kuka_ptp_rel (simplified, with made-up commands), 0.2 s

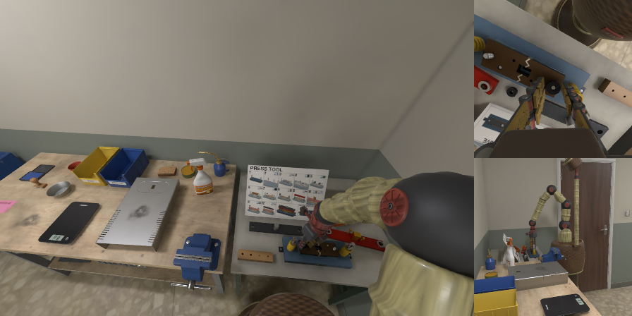R joints 17 -7 41 119 0 26 137, 375 -102 940, 0 0 -100, -45 89 0, 34. Torso joints 255. Base. Camera 58 194 1752, 73 3 -68, 5 -100 0

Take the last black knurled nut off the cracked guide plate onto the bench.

PTP_REL {A1 -0.10, A2 0.06, A3 -0.01, A4 -0.03, A5 -0.28, A6 0.12, A7 1.64}
GRIP(15.8)
